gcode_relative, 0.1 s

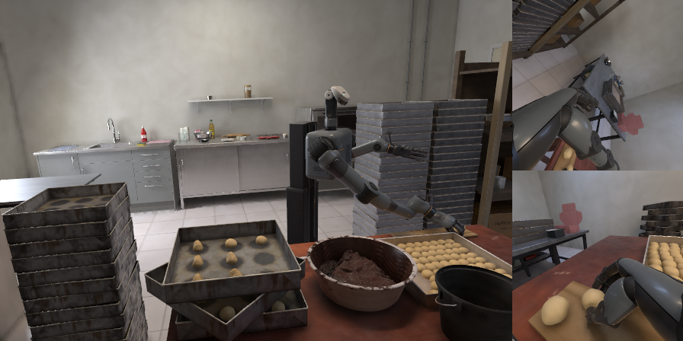R 657 152 33, 46 47 -75, 79 -60 11, 34, tips 17 21 123, 26 71 124, 6 72 124, -13 41 66. L 435 353 386, 87 -50 2, -47 -80 37, 96, tips 17 13 122, 29 -106 123, 6 -107 125, -18 -107 121. Base. Camera 658 -1586 722, -56 80 -23, 83 56 -4

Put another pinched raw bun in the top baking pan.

T1 G91 G1 X0.0 Y0.0 Z0.0 A-0.1 B-0.5 C0.5 S0.0
T1 M100 (thumb) 0.6 3.3 -1.4
T1 M100 (index) -0.1 -1.9 -0.9
T1 M100 (middle) 0.0 -1.9 -0.4
